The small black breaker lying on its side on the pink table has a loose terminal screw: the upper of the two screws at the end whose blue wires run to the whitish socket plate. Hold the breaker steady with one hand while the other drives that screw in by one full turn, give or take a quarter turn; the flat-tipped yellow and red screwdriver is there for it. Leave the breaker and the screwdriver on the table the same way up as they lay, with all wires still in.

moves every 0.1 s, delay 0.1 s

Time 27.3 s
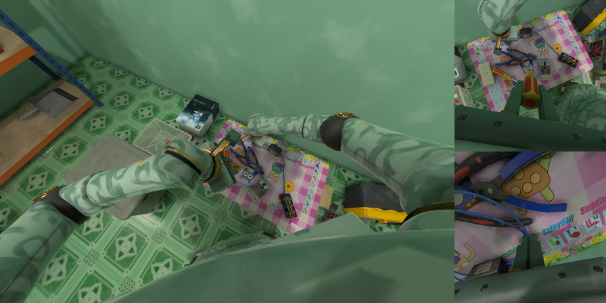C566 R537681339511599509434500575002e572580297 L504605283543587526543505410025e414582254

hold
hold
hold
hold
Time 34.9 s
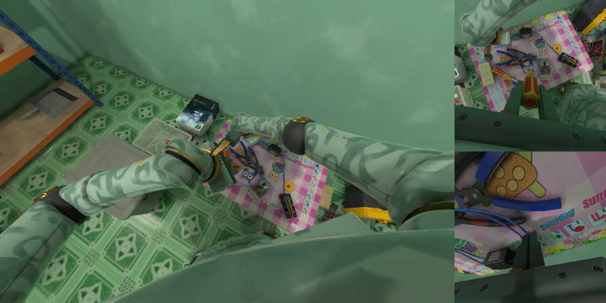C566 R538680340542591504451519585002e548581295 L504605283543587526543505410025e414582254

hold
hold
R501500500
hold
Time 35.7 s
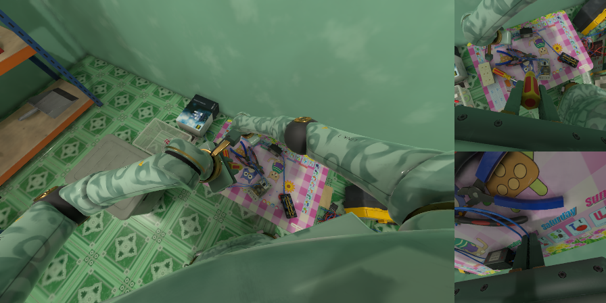C566 R539680340542591503451519585002e548581296 L504605283543587526543505410025e414582254

R498499501
R497498502
R497496502499500501500
R498494501497500503500
R499494500496500504500
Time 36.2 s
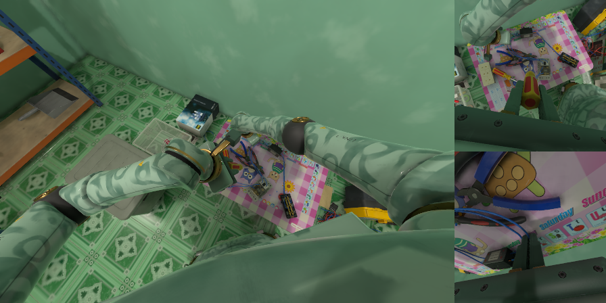C566 R538679341541591502451520585002e548581296 L504605283543587526543505410025e414582254

R500494500496500503500
R500496499498500502500
hold
hold
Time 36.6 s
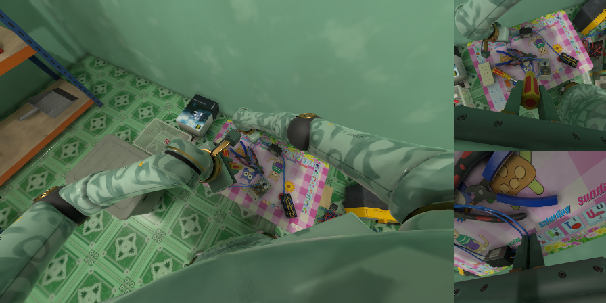C566 R537677341537593498450522584002e551580297 L504605283543587526543505410025e414582254

hold
hold
hold
hold
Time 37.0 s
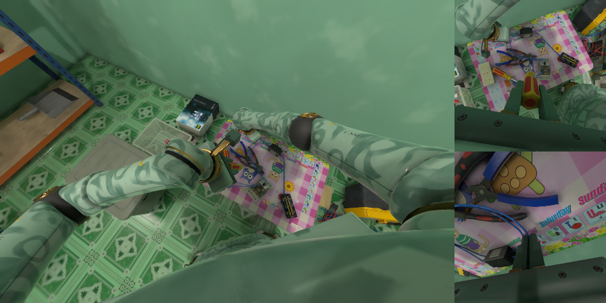C566 R537677341537593498450521584002e551580297 L504605283543587526543505410025e414582254

R501500500
R501500499
R501500499
R502500499
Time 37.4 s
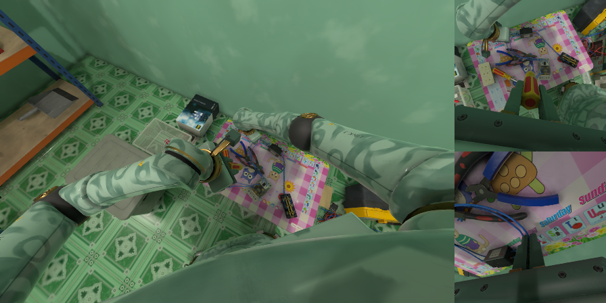C566 R538678341537593498450521584002e551580297 L504605283543587526543505410025e414582254

hold
hold
hold
R501499499
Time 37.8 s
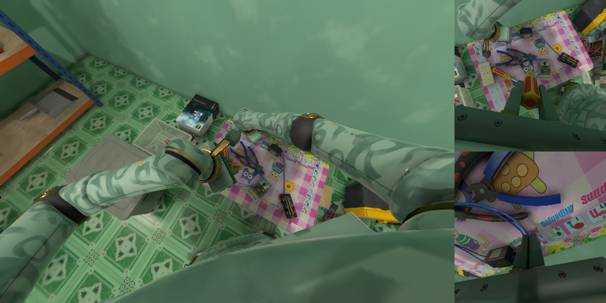C566 R538678340537593498450521584002e552580297 L504605283543587526543505410025e414582254

R502499498
R503499497
R503499497
R504499497
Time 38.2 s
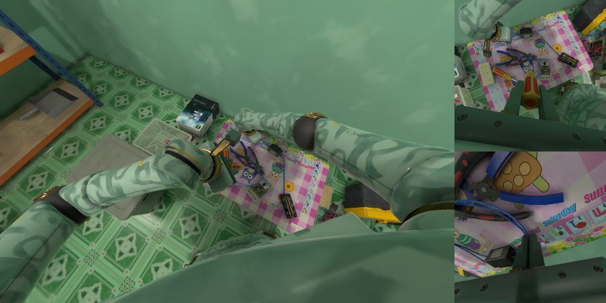C566 R539678339537593498450521584002e554580298 L504605283543587526543505410025e414582254

R504500497
R504500498
R502499498
hold
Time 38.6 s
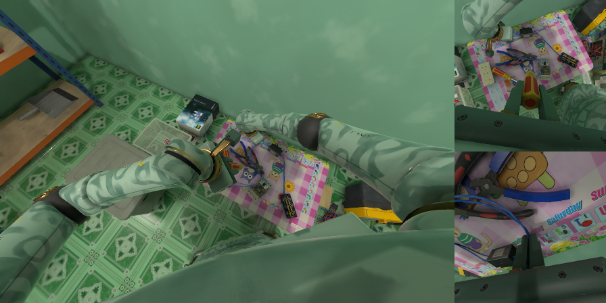C566 R540678338537593498450521584002e557580298 L504605283543587526543505410025e414582254

hold
hold
R500499500500500500512
hold
hold
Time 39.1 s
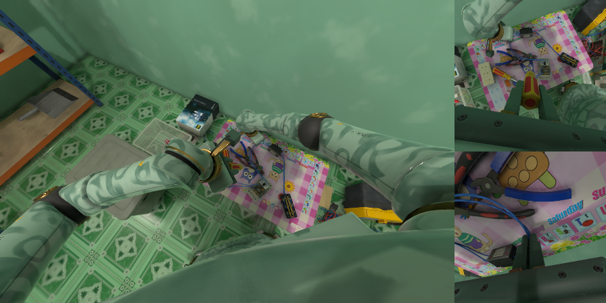C566 R541678338537593498450522584002e557580298 L504605283543587526543505410025e414582254

hold
hold
hold
hold
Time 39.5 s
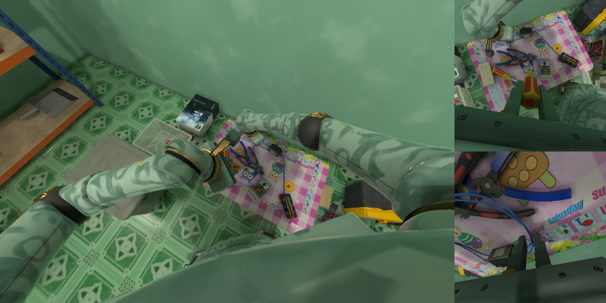C566 R541678338537593498450522584014e557580298 L504605283543587526543505410025e414582254

R496488500e506493506
R492477500e513488511
R492473500500501501500
R494477499500502503503
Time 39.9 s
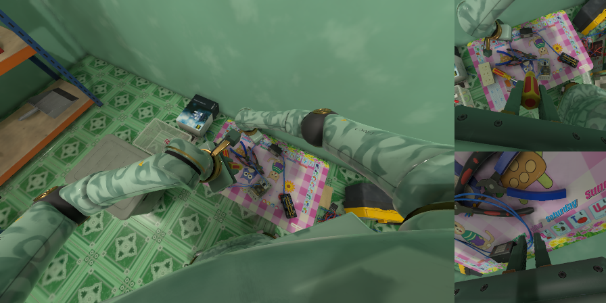C566 R539674339537593498450521584014e560578300 L504605283543587526543506410025e414582254

R500484497501506506500
R506491494502510509503
R511496492503512512500
R512496492504512513503
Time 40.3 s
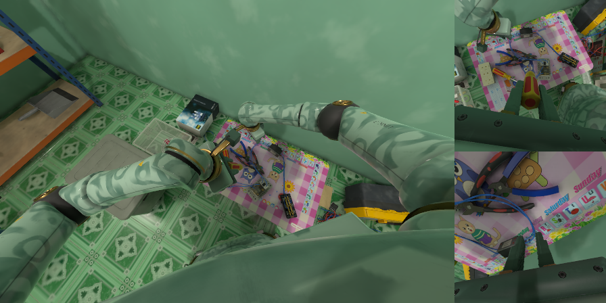C566 R538667337529596497456516588020e571574302 L504605283543587526543505410025e414582254

R512497492503513514500
R513497492503513514503
R513497492503513514500
R513497493503513513503
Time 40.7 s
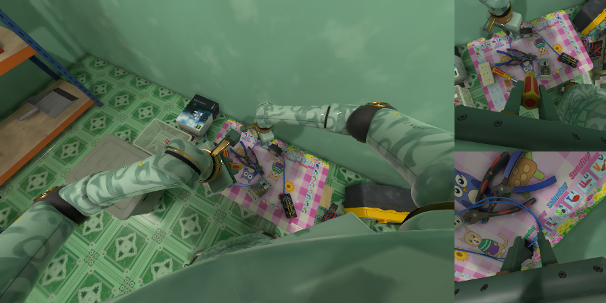C566 R544666333507600499473502596026e592572297 L504605283543587526543505410025e414582254

R513497493503513513500
R513496493504513514503
R513497493504512514500
R513498493503512514503
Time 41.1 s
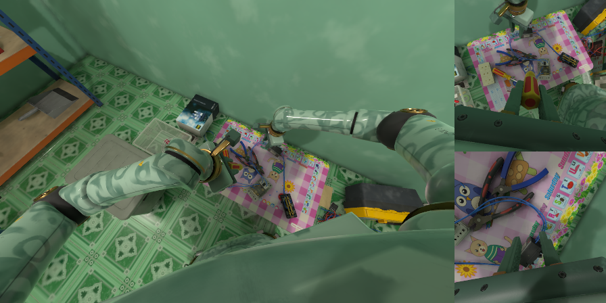C566 R549665330488599505492494599032e605569289 L504605283543587526543505410025e414582254

R512499493503513514500
R513499494504513513503
R513500493504512513500
R513501494503512514504
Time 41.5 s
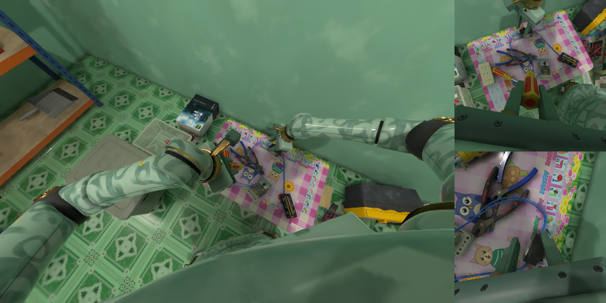C566 R554664328473595513510490599038e612567284 L504605283543587526543505410025e414582254

R513502493503513514500e514493487
R514503494504513514503
R513503493504512514500
R512503494503512514504e509499488
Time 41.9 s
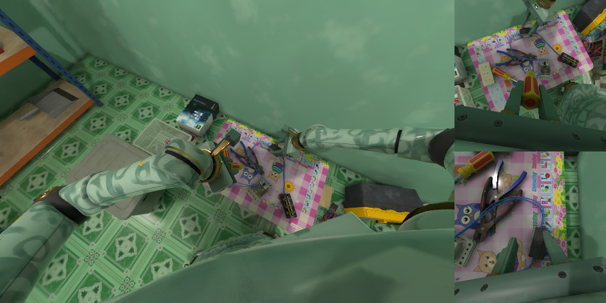C566 R559666325458588524530489595045e619565278 L504606283543587526543505410025e414582254

R511502495503511512500e508509477
R510502496503510510500e507519463
R510501495503510511503e503525453
R513501496504511512500
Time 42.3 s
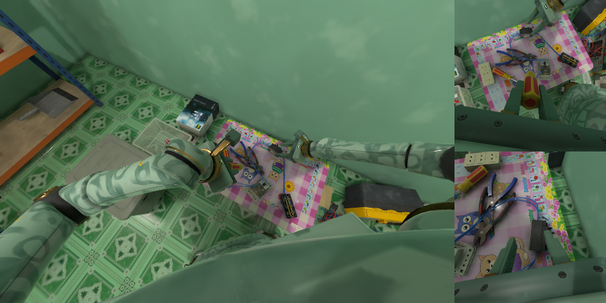C566 R564667323448578535547492588049e622568268 L504605283543587526543505410025e414582254

R516501496505512513503
R518502494504513513500
R515502494504512511500
R508501497503507507500
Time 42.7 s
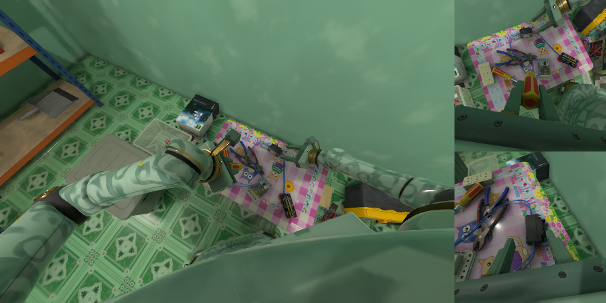C566 R570668321442566548562498578055e619579247 L504606283543587526543505410025e414582254

hold
hold
hold
hold
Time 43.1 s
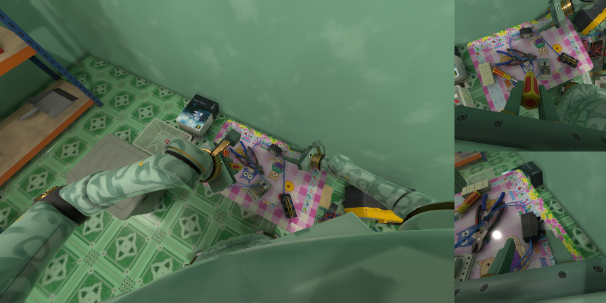C566 R572668320441562553567500574055e616583241 L504606283543587526543506410025e414582254

hold
hold
R499499500
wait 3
R496511503500500500497
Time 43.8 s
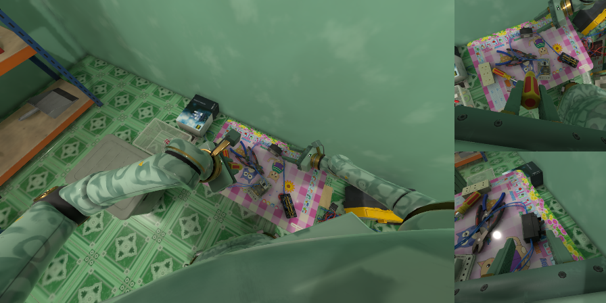C566 R572668320441562553567500574055e616583241 L504606283543587526543505410025e414582254

R493523506500500500496
R492526507
R494521506
R494516505
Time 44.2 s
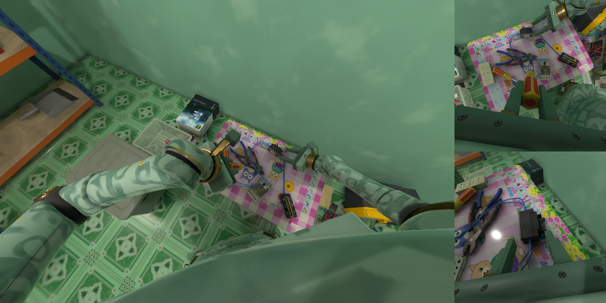C566 R569676322441561553567500575051e609589244 L504606283543587526543505410025e414582254

R495513504
R497508502500500499497
hold
R500500500500500500500
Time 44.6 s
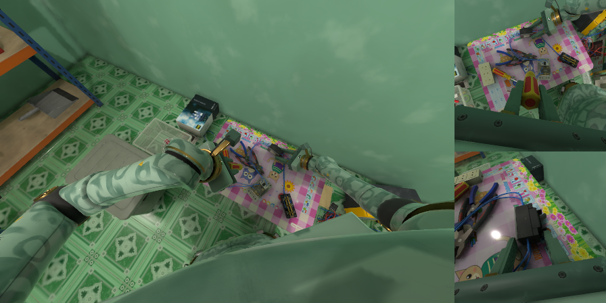C566 R567682324441562553567500575048e603593247 L504606283543587526543506410025e414582254

R500500500500500500495
hold
R500500499500500500496
hold
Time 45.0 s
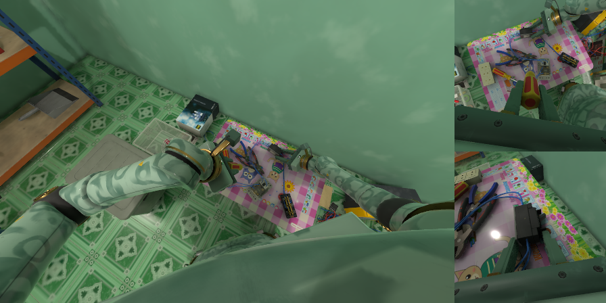C566 R567682324441562553567500575039e603593247 L504606283543587526543505410025e414582254

hold
R500500500500500500495
hold
hold
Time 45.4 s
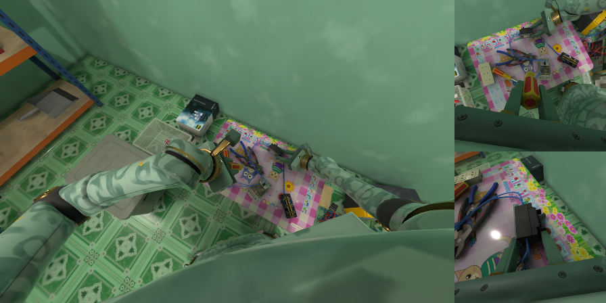C566 R567682324441561553567500575038e603593247 L504606283543587526543506410025e414582254

R500500500500500500490
hold
hold
hold
R499498501499500496500
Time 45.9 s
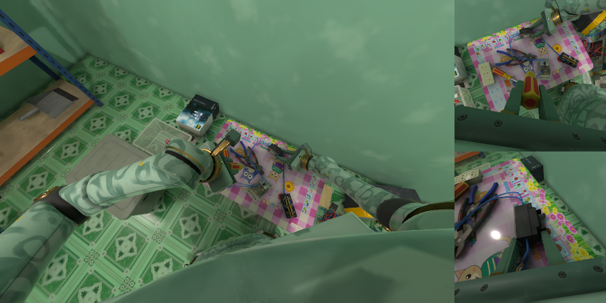C566 R567682324441561553567500575038e603593247 L504606283543587526543506410025e414582254

R497495502499500493500
R496494503500499492500
R496493502502499492500
R498492502505498490500
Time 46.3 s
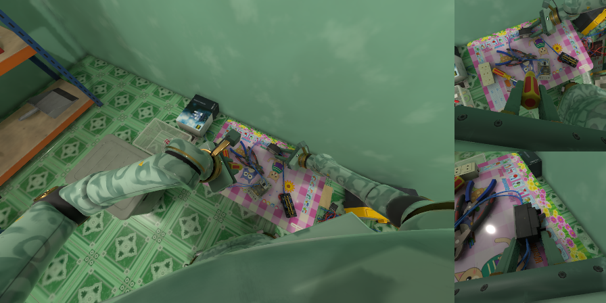C566 R566680325448568552566492575038e608589248 L504606283543587526543505410025e414582254

R499492501507496489500
R499493502507495488500
R498494503507496488500
R499493502508496488500
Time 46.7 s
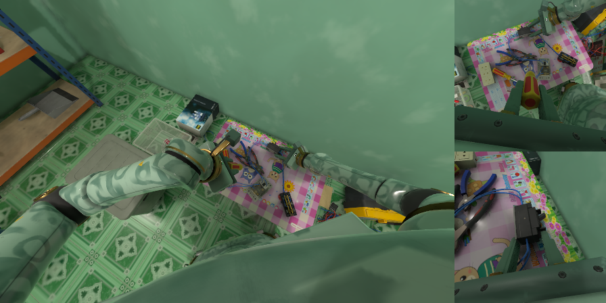C566 R566678326456570556559476577038e612586251 L504606283543587526543506410025e414582254

R499493501508496488500
R500493501507496487500
R501494502506496488500
R501496501504497493500
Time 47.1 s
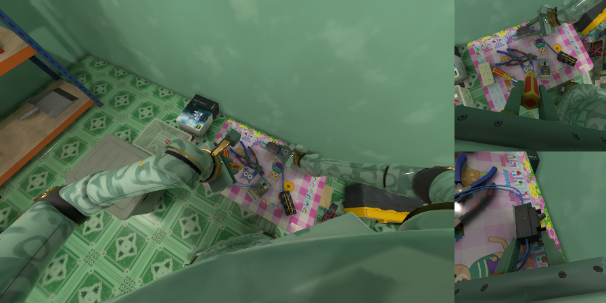C566 R566675326466571561549458576038e616578262 L504606283543587526543506410025e414582254

hold
hold
hold
R500497500505498495500
R500495501509495491500
